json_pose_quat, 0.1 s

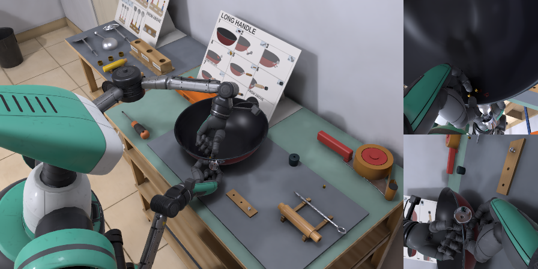R 500 129 81, 44 90 8, 76 -32 -57, 0, tips 17 36 106, 19 54 108, 6 44 68, -10 41 60, -22 41 55. L 500 131 84, -51 -78 -37, 18 -52 84, 5, tips 18 -32 106, 19 -58 108, 6 -45 63, -9 -43 56, -22 -42 52. Base. Camera 298 -659 952, 17 71 -68, 95 -30 -8
{"right": {"position": [0.500, 0.129, 0.081], "rotation": [0.558, -0.655, -0.172, -0.479], "gripper": 0.000, "thumb": [0.017, 0.036, 0.106], "index": [0.019, 0.054, 0.108], "middle": [0.006, 0.044, 0.068], "ring": [-0.010, 0.041, 0.060], "little": [-0.022, 0.041, 0.055]}, "left": {"position": [0.500, 0.131, 0.084], "rotation": [0.488, 0.826, -0.052, -0.276], "gripper": 0.005, "thumb": [0.018, -0.032, 0.106], "index": [0.019, -0.058, 0.108], "middle": [0.006, -0.045, 0.063], "ring": [-0.009, -0.043, 0.056], "little": [-0.022, -0.042, 0.052]}, "base": [0.000, 0.000, 0.000]}

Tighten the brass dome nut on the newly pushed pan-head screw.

{"right": {"thumb": [0.018, 0.038, 0.104], "index": [0.019, 0.052, 0.107], "middle": [0.006, 0.044, 0.069], "little": [-0.021, 0.041, 0.055]}, "left": {"position": [0.499, 0.129, 0.086], "rotation": [0.434, 0.823, 0.087, -0.356], "gripper": 0.004, "thumb": [0.018, -0.033, 0.106], "index": [0.018, -0.060, 0.108], "middle": [0.006, -0.044, 0.069], "ring": [-0.010, -0.042, 0.061], "little": [-0.021, -0.040, 0.056]}}
